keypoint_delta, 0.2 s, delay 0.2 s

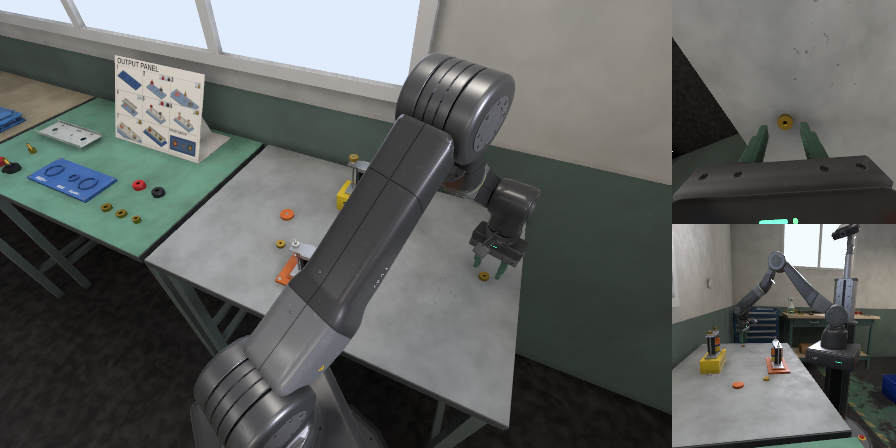R 380 667 474, 9 100 -2, -71 8 70, 45. Base. Head -27 47. Camera 1508, 0 73 68, 100 0 0

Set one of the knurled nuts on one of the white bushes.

R513526498476506504475496504 B500500500 E501500
